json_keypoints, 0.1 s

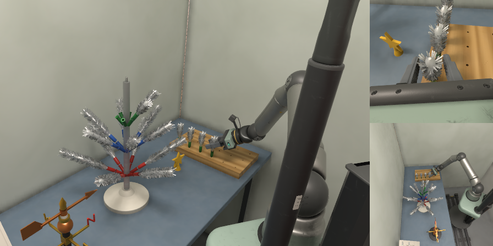R 678 -54 68, 55 67 -50, 78 -63 0, 43. Base. Camera -441 520 787, 83 -33 -45, -33 -94 8
{"arm": {"points": [612.8, -134.7, 127.7, 653.6, -34.2, 67.4, 703.0, -74.1, 67.7]}, "base": [0.0, 0.0, 0.000]}

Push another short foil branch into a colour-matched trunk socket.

{"arm": {"points": [612.6, -134.8, 127.8, 659.7, -39.4, 67.5, 696.5, -69.1, 67.8]}}
